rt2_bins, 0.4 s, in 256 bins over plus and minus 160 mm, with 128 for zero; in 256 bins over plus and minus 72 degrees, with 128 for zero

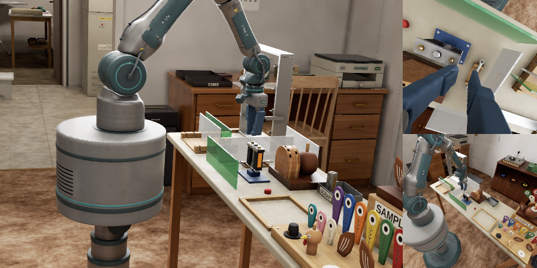R 520 -101 149, 4 1 -100, 24 97 2, 23. Base. Camera -861 -1468 658, 62 74 -26, 78 -63 7

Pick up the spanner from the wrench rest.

0 162 153 96 130 122 142 190 128 128 128
